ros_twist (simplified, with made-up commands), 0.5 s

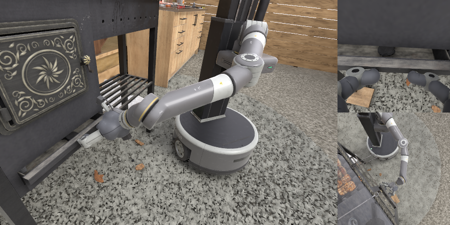R 195 -825 42, -58 -58 -57, -71 71 0, 45, tips 0 -35 158, 30 125 157, 0 33 160, -30 125 157. Camera 739 -823 470, -73 41 -54, 43 90 10

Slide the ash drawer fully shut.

twist: {linear: {x: -0.028, y: -0.029, z: 0.000}, angular: {x: 0.00, y: 0.00, z: 0.00}}
gripper: {position: 0.049}
thumb: {thumb_x: 0.000, thumb_y: -0.003, thumb_z: 0.002}
index: {index_x: 0.000, index_y: 0.000, index_z: 0.000}
middle: {middle_x: 0.000, middle_y: 0.002, middle_z: 0.002}
ring: {ring_x: 0.000, ring_y: 0.000, ring_z: 0.000}
